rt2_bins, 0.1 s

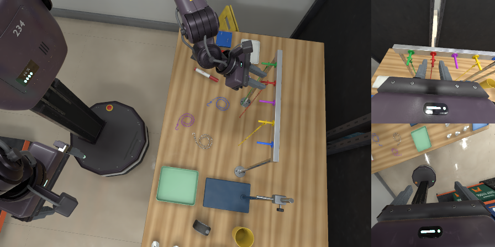R 381 -229 1364, 0 0 -100, 0 -100 0, 110. L 716 240 1199, 84 20 -50, 23 -97 0, 30. Base. Camera 615 -161 1873, -9 26 -96, 93 37 1

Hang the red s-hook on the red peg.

0 128 128 128 128 128 128 0 114 125 134 128 128 128 93 128 128 128
